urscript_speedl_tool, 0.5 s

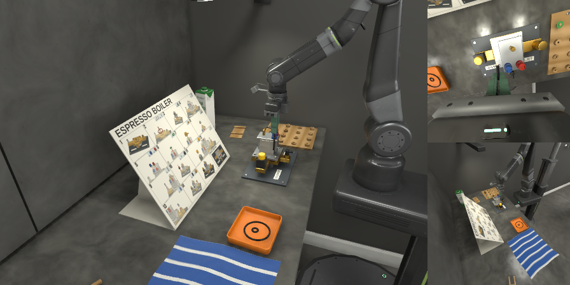R 210 479 1002, 0 100 1, 51 -1 86, 4. Base. Camera 664, -2 46 89, 100 4 0

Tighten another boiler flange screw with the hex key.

speedl(in_tool([-0.007, 0.001, 0.006, 0.00, 0.00, -0.18]), a=5)
rq_move(255)
set_base([0.000, 0.000, 0.000])
